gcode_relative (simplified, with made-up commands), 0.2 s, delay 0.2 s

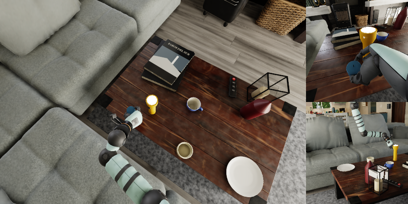R 523 -35 499, 63 2 -78, -4 -100 -6, 27, tips 14 16 124, 23 72 125, 5 44 64, -12 41 56, -27 39 52. Base. Camera 249 -26 1272, 32 -17 -93, -47 -88 0

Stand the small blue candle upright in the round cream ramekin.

G91 G1 X-41.4 Y-20.8 Z0.0 A0.1 B0.1 C-1.3 S12.7
